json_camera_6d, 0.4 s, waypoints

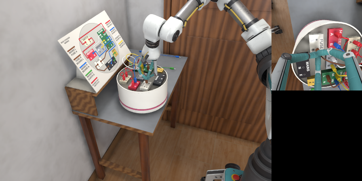R 60 -63 1072, -5 66 75, -56 -64 53, 0, tips 0 0 197, 7 1 196, -3 6 198. Base. Camera 1553, -7 -79 -61
{"arm": {"position": [0.060, -0.063, 1.072], "rotation": [-0.829, 0.391, -0.400, -0.557, -0.639, 0.530], "gripper": 0.000, "thumb": [0.000, 0.000, 0.197], "index": [0.007, 0.001, 0.196], "middle": [-0.003, 0.006, 0.198]}, "base": [0.000, 0.000, 0.000]}

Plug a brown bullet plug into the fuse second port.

{"arm": {"position": [0.059, -0.059, 1.076], "rotation": [-0.829, 0.390, -0.400, -0.557, -0.637, 0.534], "gripper": 0.002, "thumb": [0.000, -0.012, 0.200], "index": [0.010, 0.006, 0.200], "middle": [-0.011, 0.006, 0.200]}, "base": [0.000, 0.000, 0.000]}
